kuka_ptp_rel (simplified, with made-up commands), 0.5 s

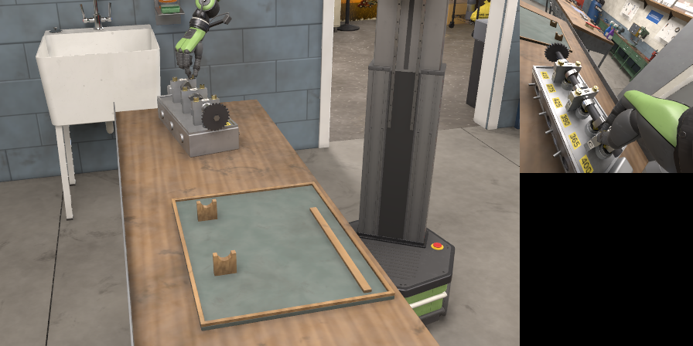R joints -55 97 77 2 111, 386 -615 1018, 1 0 -100, 95 -31 0, 0, tips 18 38 125, 16 59 126, 7 45 70, -11 41 61. Torso joints 889. Base. Camera 2096 210 1562, -85 -30 -43, -33 95 -1

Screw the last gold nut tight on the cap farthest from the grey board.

PTP_REL {A1 -0.08, A2 0.14, A3 0.08, A4 -0.11, A5 0.14}
GRIP(4.1)
SET_thumb({thumb_x -12.5, thumb_y -4.5, thumb_z 1.0})
SET_index({index_x 10.0, index_y 4.9, index_z 1.3})
